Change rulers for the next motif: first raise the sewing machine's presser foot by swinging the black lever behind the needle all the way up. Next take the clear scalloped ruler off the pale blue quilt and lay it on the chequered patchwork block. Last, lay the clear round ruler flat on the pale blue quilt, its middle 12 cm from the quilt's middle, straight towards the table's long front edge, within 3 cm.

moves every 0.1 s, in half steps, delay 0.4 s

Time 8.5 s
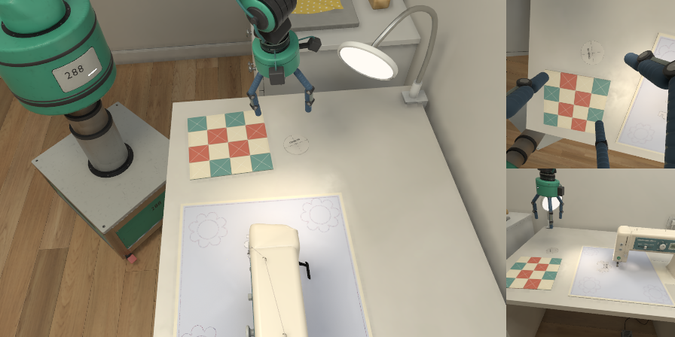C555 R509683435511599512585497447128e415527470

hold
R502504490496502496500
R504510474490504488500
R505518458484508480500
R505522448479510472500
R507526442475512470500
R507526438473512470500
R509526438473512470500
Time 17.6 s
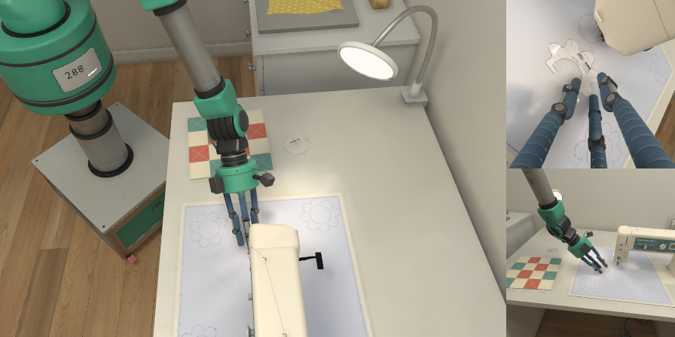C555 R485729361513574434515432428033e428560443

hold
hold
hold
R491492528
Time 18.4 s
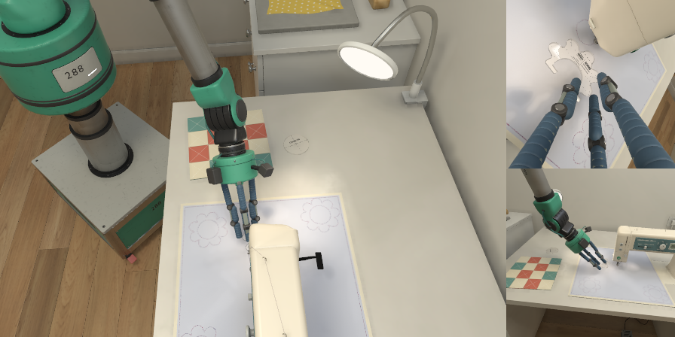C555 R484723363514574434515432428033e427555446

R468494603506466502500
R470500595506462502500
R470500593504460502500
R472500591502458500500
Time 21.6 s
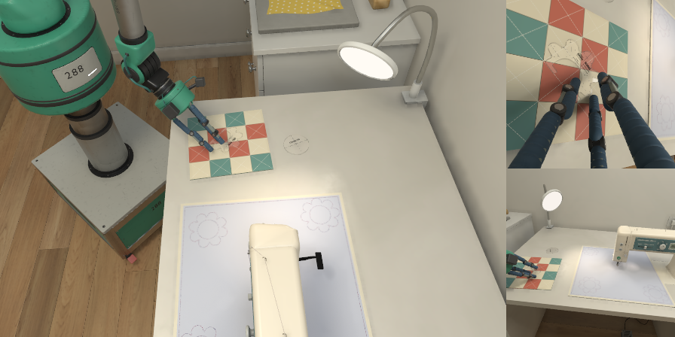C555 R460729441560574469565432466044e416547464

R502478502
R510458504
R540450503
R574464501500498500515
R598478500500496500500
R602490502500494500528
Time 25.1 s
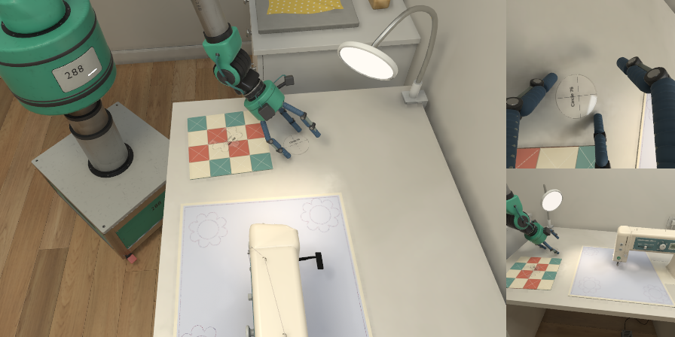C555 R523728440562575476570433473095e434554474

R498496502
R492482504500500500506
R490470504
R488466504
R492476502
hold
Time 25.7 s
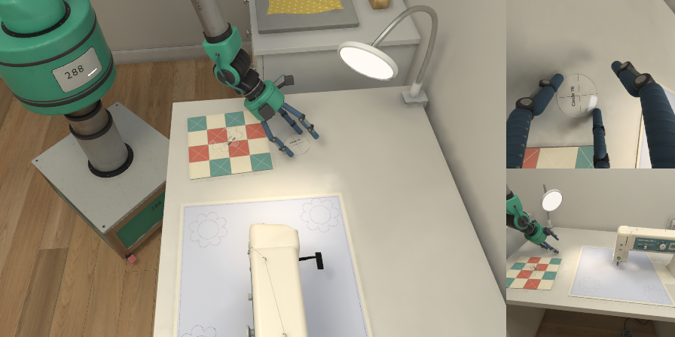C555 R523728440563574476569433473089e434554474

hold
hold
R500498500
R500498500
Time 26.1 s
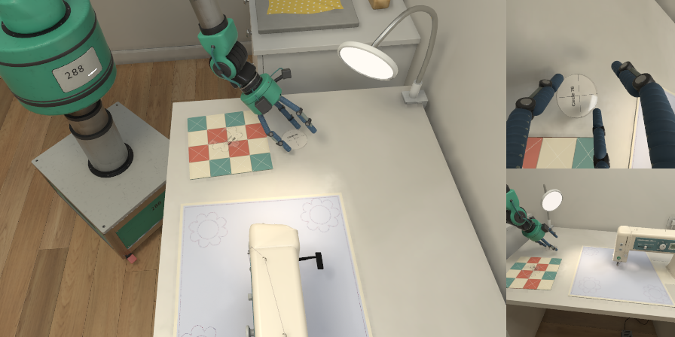C555 R521723441563574476569433473089e431549475

hold
hold
hold
R486490474
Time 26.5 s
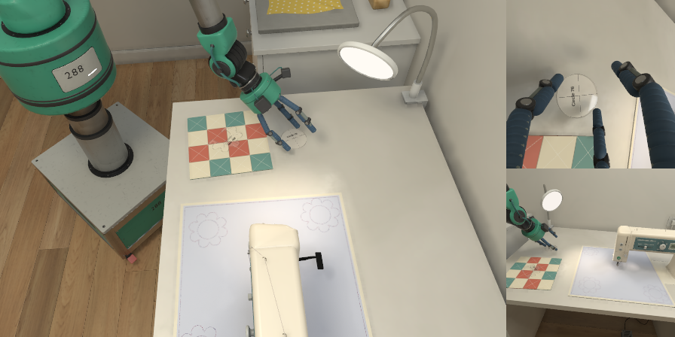C555 R521722441563574476569433473089e431549475

R471482445
R456476417500504500500
R448480405500510500500
R442486399500516500500
R438492397500518500500
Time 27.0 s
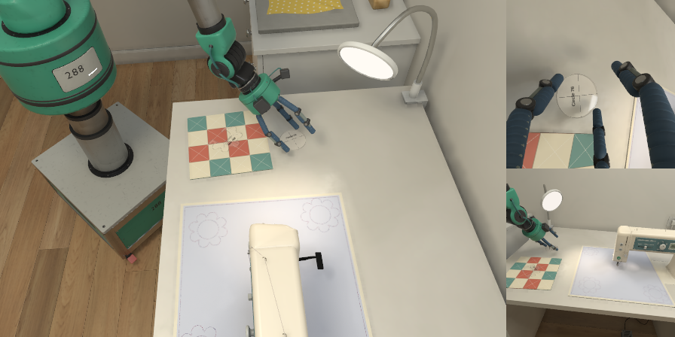C555 R519721438562574476569433473089e430548474

R438496397498522500500
R436498397498524500500
R436498397498524502500
R436498397498524502500
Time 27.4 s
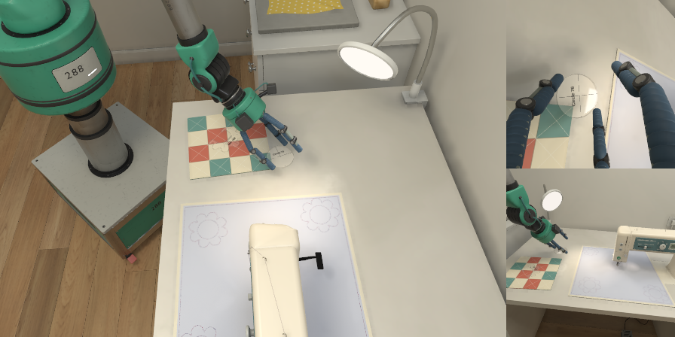C555 R508718418561574472567433468089e422545464

R436500397500524500500
R436500397500524500500
R436500395498524500500
R436498397498524502500
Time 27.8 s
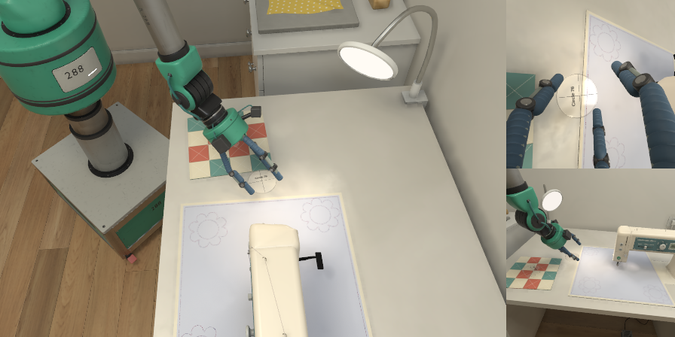C555 R495717397556574463561433458089e415544454

R438498397498524502500
R440500397498522500500
R452506403498518500500
R464512409498514500500
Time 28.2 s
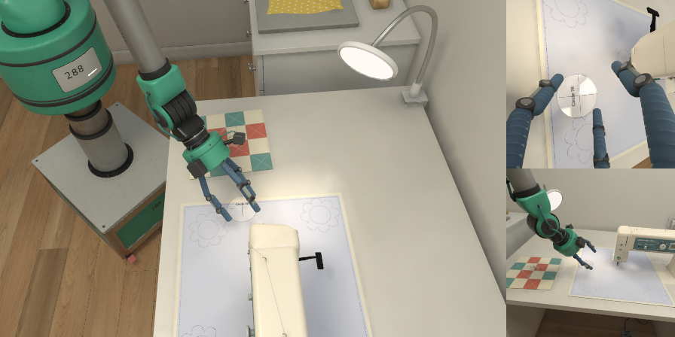C555 R480718373548574454553433448089e407545442

R478518416
R487524422
R493526430
R497526440
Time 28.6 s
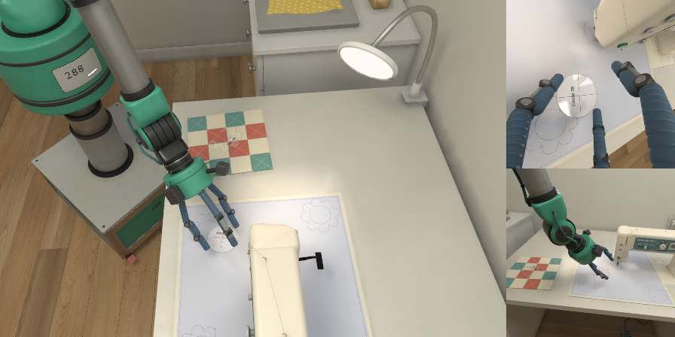C555 R470719355543574448546433442089e403547435

R499524464
R500524484
R500514498
hold
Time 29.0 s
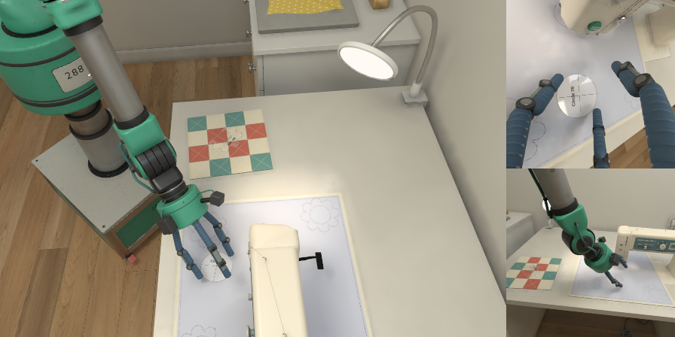C555 R467724340541574447545433441089e401554426

hold
hold
R500500500500500500516
hold
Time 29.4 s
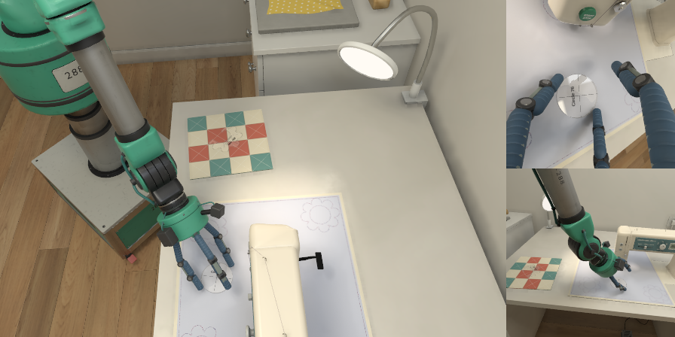C555 R468728336541574447545432442089e401560423

hold
hold
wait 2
R496486504
R490464510
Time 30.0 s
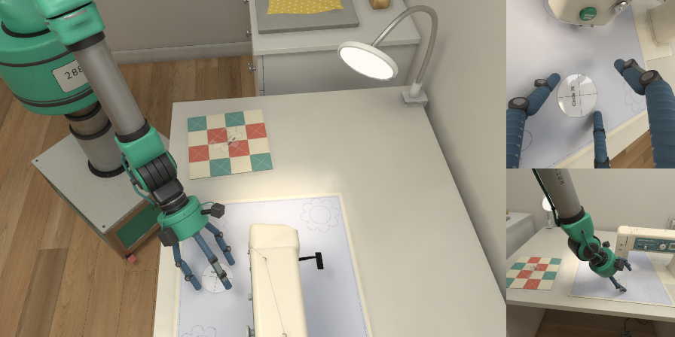C555 R467728337541574447545432442105e401560423

R478444526500500500510
R463436547
R451434563502500500519
R447432569
R451442563500500502512
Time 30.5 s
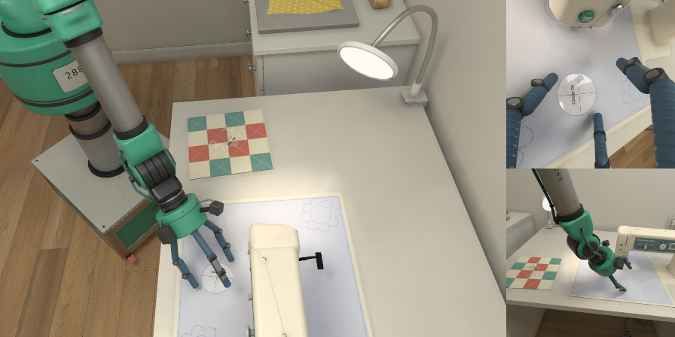C555 R467725338541574447545432442105e400557424

R461454551
R477470532
hold
hold
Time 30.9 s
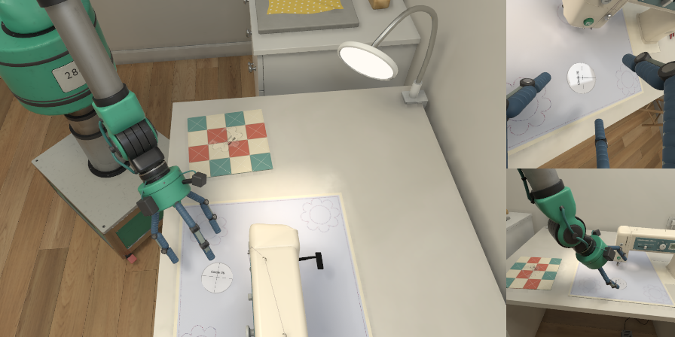C555 R456710351542574447545432442126e391538435

R500500498
hold
hold
hold
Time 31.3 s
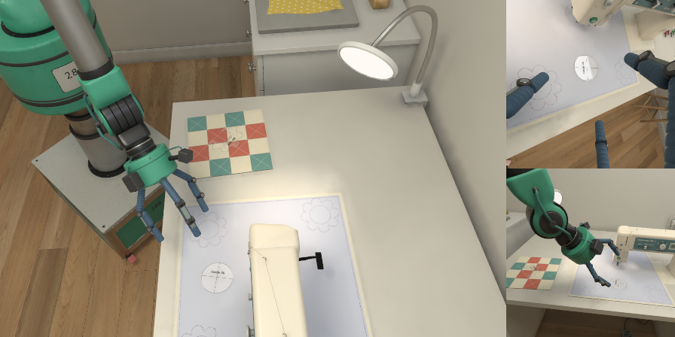C555 R452704357541574447546433442128e389534439

R500500500
hold
hold
hold
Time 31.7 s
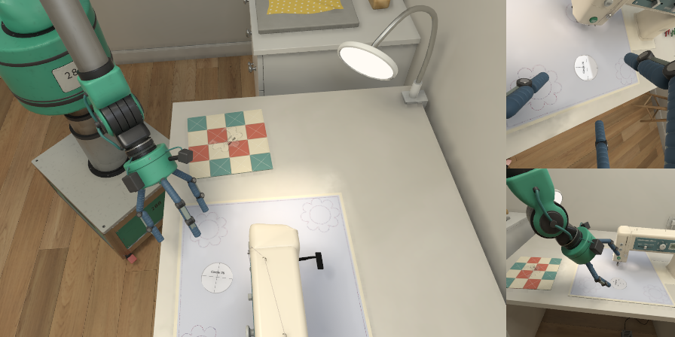C555 R452704356541574447546433442128e389534439

hold
hold
hold
hold
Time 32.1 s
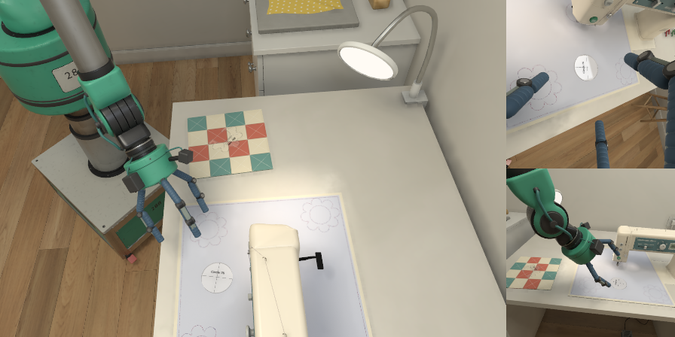C555 R452705356541574447546433442128e389534439

hold
hold
hold
hold
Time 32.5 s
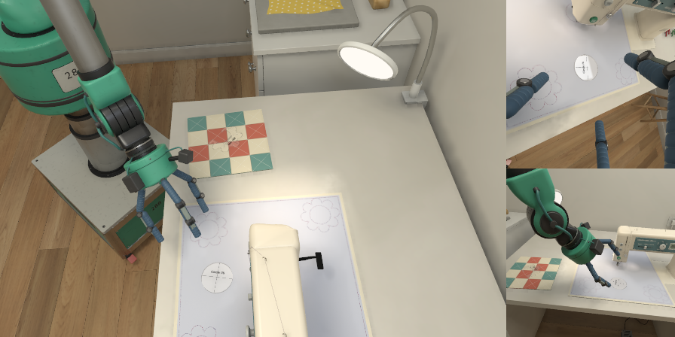C555 R452705356541574447546433442128e389534439

done
